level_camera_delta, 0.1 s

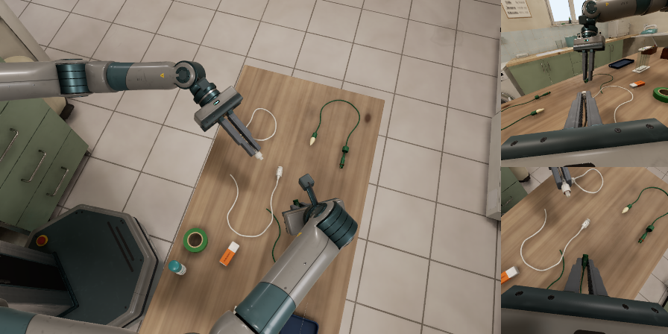R 121 872 243, -11 92 38, 96 0 26, 15. L 4 829 392, 65 29 -70, -73 0 -68, 9. Camera 1742, 0 92 38, 100 0 0

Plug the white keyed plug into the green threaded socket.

R478484532509478504485 L500500500500500500491
